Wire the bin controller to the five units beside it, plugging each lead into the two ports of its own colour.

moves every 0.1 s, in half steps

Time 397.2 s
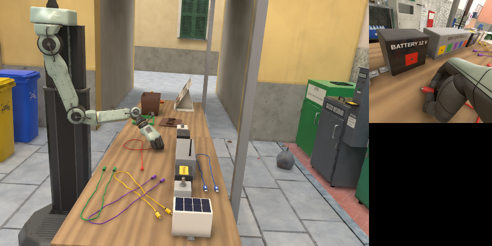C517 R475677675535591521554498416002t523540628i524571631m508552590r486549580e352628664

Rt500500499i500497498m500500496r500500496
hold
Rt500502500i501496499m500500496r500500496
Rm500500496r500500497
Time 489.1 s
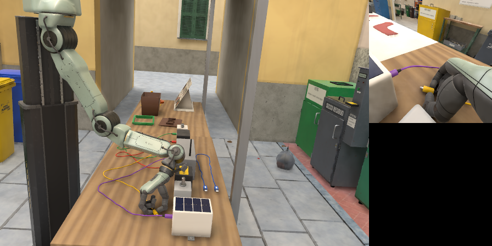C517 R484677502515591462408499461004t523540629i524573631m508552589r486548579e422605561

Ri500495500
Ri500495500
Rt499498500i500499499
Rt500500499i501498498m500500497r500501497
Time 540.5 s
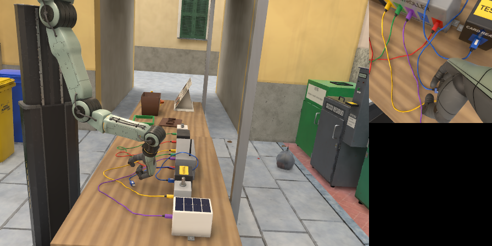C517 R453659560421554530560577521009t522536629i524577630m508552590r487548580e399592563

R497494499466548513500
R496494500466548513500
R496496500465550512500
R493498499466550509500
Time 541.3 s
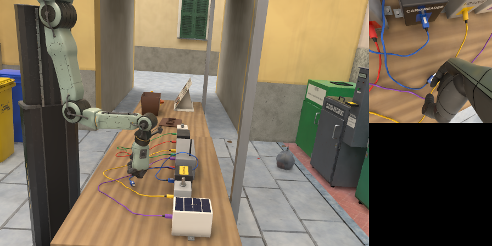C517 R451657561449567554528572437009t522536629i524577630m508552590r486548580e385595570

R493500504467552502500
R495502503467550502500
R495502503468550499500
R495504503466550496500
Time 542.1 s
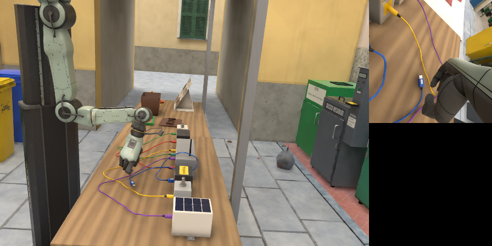C517 R451659562492594533466529410009t522536629i524577630m508552590r486548580e376597574

R500508504461546487500
R500508504461544482500
R499508503460542481500
R497508504460538481500
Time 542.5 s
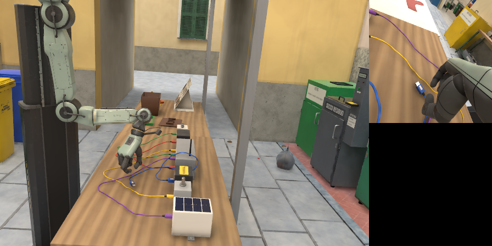C517 R452661561511599502439509421009t522536629i524577630m508552590r486548580e375597576

R499508503461536478500
R499508503465530480500
R496510502471522484500
R488514502481514490500
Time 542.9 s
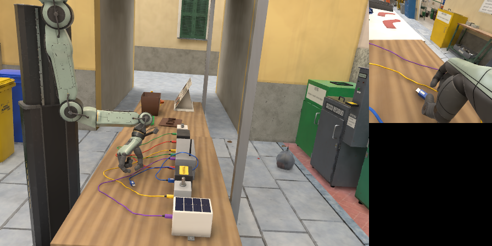C517 R452663561522594474425500434009t522536629i524577630m508552590r486548580e378596577

R479518502
R485514501499502498500
hold
hold
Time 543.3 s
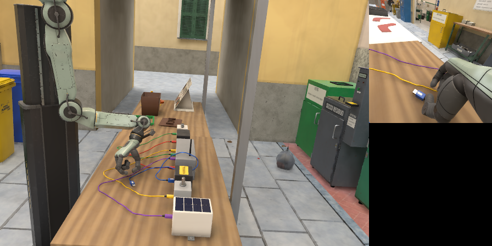C517 R449666561524591467422499438009t522536629i524577630m508552590r486548580e377597577

hold
R503506496502506504500
R507514492505514504500
R510522488505520504500
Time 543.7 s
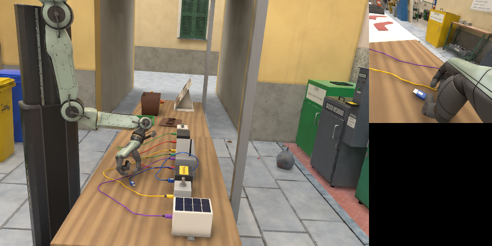C517 R450667560521592467419498442009t522536629i524577630m508552590r486548580e380596578

R512528484507524505500
R510532488507520505500
R505534493504512503500
R501530497
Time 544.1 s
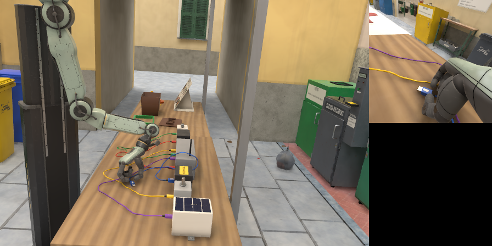C517 R451674557513594469411497454009t522536629i524577630m508552590r486548580e389595578

R499522498500502500500
R498510501
hold
hold
Rt499500501i500499500
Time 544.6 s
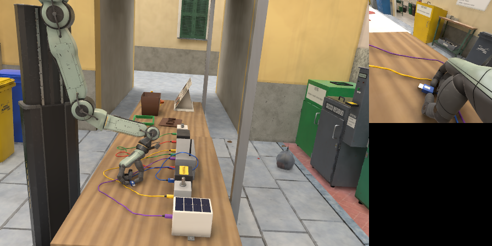C517 R451677557513594468411498455009t523537628i524577630m508552590r486548580e391594579

Rt499504501i500495500
hold
Ri501495500
Rt500497500i500499500
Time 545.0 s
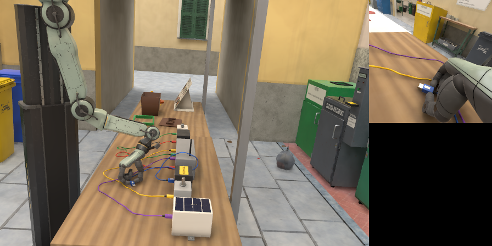C517 R452677557513594468411498455004t523540629i524573631m508552590r486548580e391594579

Rt500499499i500498499m500500498r500500498
Rt500501499i500497498m500499496r500500496
hold
R500502500t500503499m500500496r500500496
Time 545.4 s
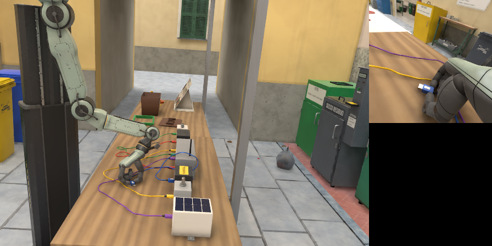C517 R451677557513594468411498455004t523539628i524572630m508551586r487548577e391594579

Rt500503500m500500496r500500497
Rt500502500i501497499m500500496r500500497
R499498498t500504499i501495498m500500496r500501497
R501484502t501511496i502489495m500501498
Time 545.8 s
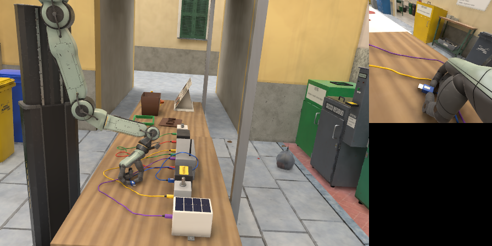C517 R451677557513594469411497455003t523539628i524571630m508552581r487549573e391594579

R504468507502498499500t502518491i503483491m500501498r500501498
R506458511503494489500t501514494i502487494m500501497r500501497
R505452513505490479500t501511495i502489494m500500497r500501497
R504448520505482475500t502513494i503487493m500501497r500501497
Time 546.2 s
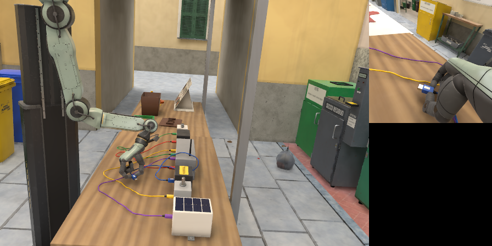C517 R453668560522593472413506451003t522540628i524571630m508553578r486550569e383596578

R507444530506472474500t502516492i503485491m500501498r500501498
R507452546507462478500t502518491i503483490r500501499
R505468565503450485500t503520489i504481488
R503484578500442491500t503521489i503480488
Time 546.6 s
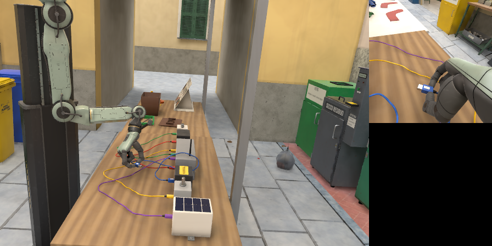C517 R455659568541590483428520433002t523541628i527571631m508554576r486551567e368597574

R503494582498440496500t503522489i502478487
R509500581496440500500t503522488
R517506579494444501500
R536514567493452504500
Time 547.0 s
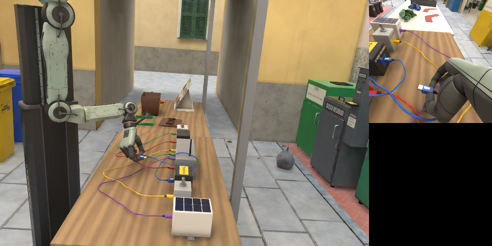C517 R457658589546589502470518406002t522541628i525571631m508554576r486551567e365597572

R558524549490464507500
R571528530489476508500
R571528519490482510500
R568524509490488510500
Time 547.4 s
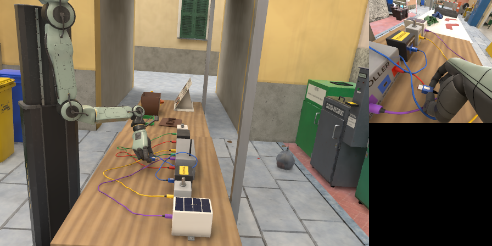C517 R471664597539592504490508401002t522541628i525571631m508554576r486551567e377596580

R562520505491492509500
R554514503495496507500t504523487i504477485
R546510501497498504500
R531506499
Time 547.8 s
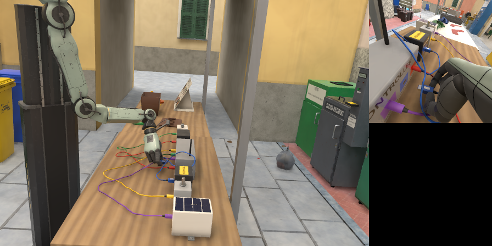C517 R483668598533594501493503400003t522541628i524571631m508554576r486551567e390594587

R515502499
Rt503522488i504478486m500500499
R497500499t503518491i504482489m500501498r500501499
Rt502513494i502486492m500501498r500501498
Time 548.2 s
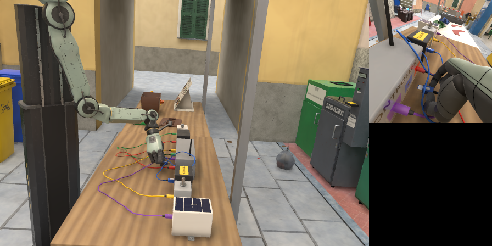C517 R485668598534594501493503400003t521541628i524571631m508554575r486552567e391594587

Rt502511495i502488494r500501499
R503500501m500500501
R514500501495502498500r500500501
R526498502490504498500
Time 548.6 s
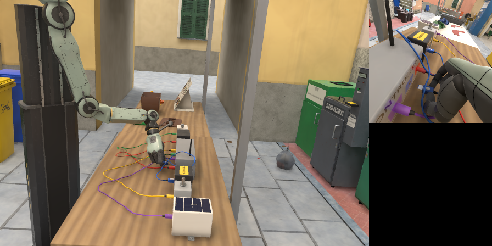C517 R486668598534594500493503400003t521540628i524571632m508555575r486553566e393593588

R529496503490502498500
R523498501493502499500
R513500500
R511498499
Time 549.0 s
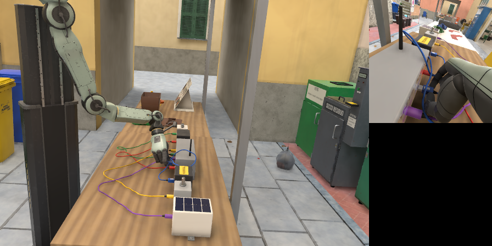C517 R492668598535594493491496400003t521540628i524571632m508555575r486553567e399591592

R508500498
R507500501
R505500502
Rt502513495i502487493r500499500
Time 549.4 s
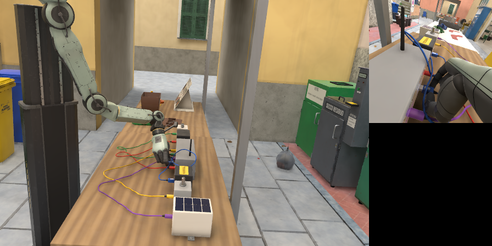C517 R493668598535594493491496400003t521541628i524571632m508555575r486553567e400590592

Rt502515493i503485491
Rt503517492i504482490
Rt503519490i504480488
Rt504521489i505479487
Rt504523487i505477485
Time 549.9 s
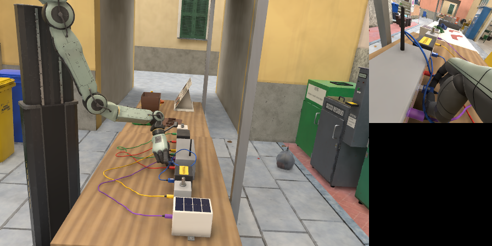C517 R493668598535594493491496400003t521541628i524571632m508555575r486552567e400590592

hold
hold
hold
hold
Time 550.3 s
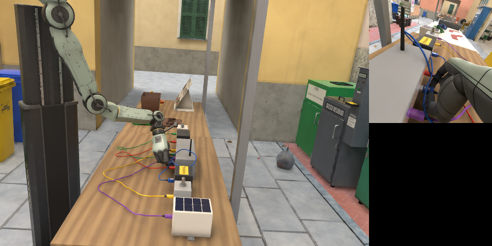C517 R493668598535594493491496400003t521541628i524571632m508555575r486552567e400590592

hold
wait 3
R507500501t504525485i505475483
R513500502500502500500t505527484i506474482
R517498502
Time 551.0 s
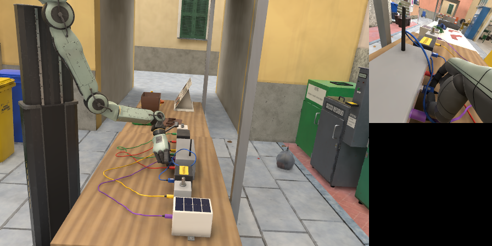C517 R493668598535594493490496401003t520541628i524571632m508555575r486552567e401590593

R517498502500502500500i506473482
R520500503
R522500504500502500500
R525500505502504499500
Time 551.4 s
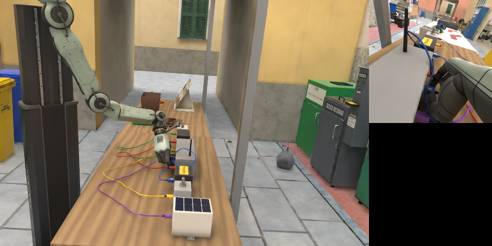C517 R495667598535594492489496401002t517542628i524572632m508555575r486552567e404589594

R524502503
R517502502
hold
hold
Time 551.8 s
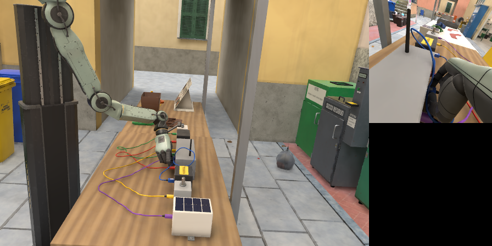C517 R496668598535594493488497401001t517542628i524571632m508555575r486552567e405588594

R504500500t508523487i505475483m500499502r500500501
R496500497t507509496i503489491m500499506r500498506
R496498497t505494501i499505497m500500509
R496496497t504488501i498512498m500499512r500497509
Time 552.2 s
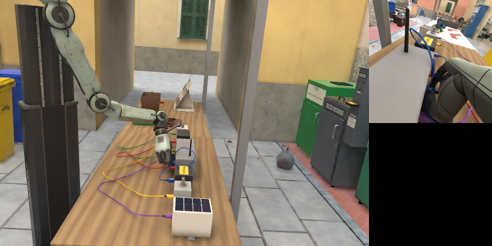C517 R496668597535594493488497401004t520540628i524573630m508554583r486550573e404589594

R492484498t504486502i497513500r500498508
R489470501t503486502m500500503r500499506
R480462504t502490501i500503501m500500501
R467456502t500499499i500499500
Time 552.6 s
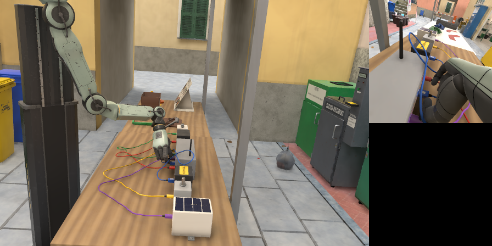C517 R492661598535594493488497401024t523525630i523584631m508553589r486548580e400591592

R454448499t499505498i500497499m500499500r500501499
R443444499t499511497i501492497m500500497r500501497
R436444500t500514496i502489495m500500496r500500496
R437446502t500498501i500502501m500500501r500500501
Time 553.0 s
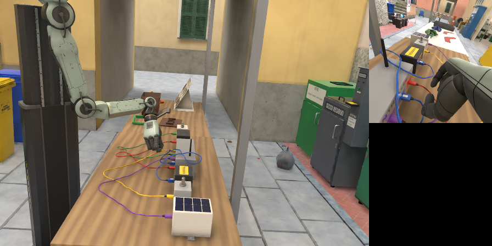C517 R479648598535593493488497401007t523538626i524575627m508553586r486549577e388594587

R451456501
R464468501r500500503
R479484500m500500501
hold
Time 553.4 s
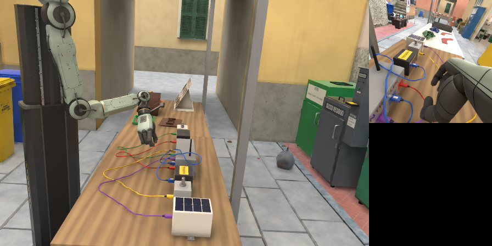C517 R472642598535593493488497401019t522529629i523582630m508552589r486548580e382596584

hold
hold
hold
hold
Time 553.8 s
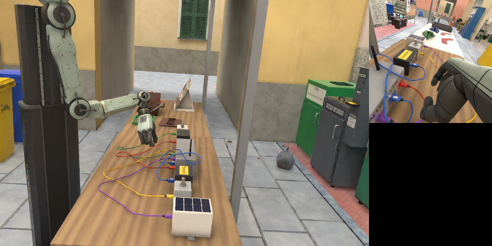C517 R473642598535594493488497401019t522529629i523582630m508552589r486548580e382596584

hold
hold
hold
hold
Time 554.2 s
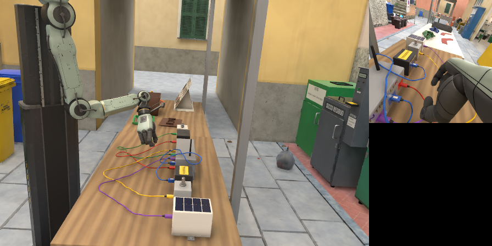C517 R473642598535594493488497401019t522529629i523582630m508552589r486548580e382596584

done
